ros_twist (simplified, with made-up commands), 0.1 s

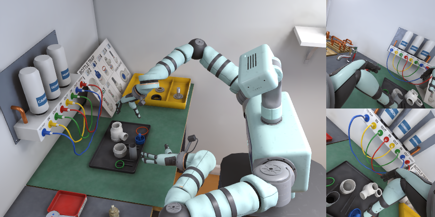R 608 -179 202, 0 0 -100, 97 -23 0, 81, tips 13 -10 103, 18 89 104, 3 90 105. L 465 26 197, 54 -78 -31, -82 -57 0, 81, tips 13 10 103, 18 -89 104, 3 -90 105. Base. Camera 343 818 991, 9 -80 -60, -99 -11 0

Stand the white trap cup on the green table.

right_twist: {linear: {x: 0.037, y: 0.041, z: -0.026}, angular: {x: -0.04, y: 0.00, z: 0.29}}
right_gripper: {position: 0.081}
right_thumb: {thumb_x: 0.000, thumb_y: 0.041, thumb_z: 0.010}
right_index: {index_x: 0.000, index_y: -0.026, index_z: 0.006}
right_middle: {middle_x: 0.000, middle_y: -0.011, middle_z: 0.005}
left_twist: {linear: {x: -0.028, y: 0.039, z: -0.117}, angular: {x: 0.00, y: 0.00, z: 0.00}}
left_gripper: {position: 0.080}
left_thumb: {thumb_x: 0.000, thumb_y: -0.061, thumb_z: 0.015}
left_index: {index_x: 0.000, index_y: 0.037, index_z: 0.011}
left_middle: {middle_x: 0.000, middle_y: 0.021, middle_z: 0.000}
cmd_vel: {linear: {x: 0.000, y: 0.000}, angular: {z: 0.00}}
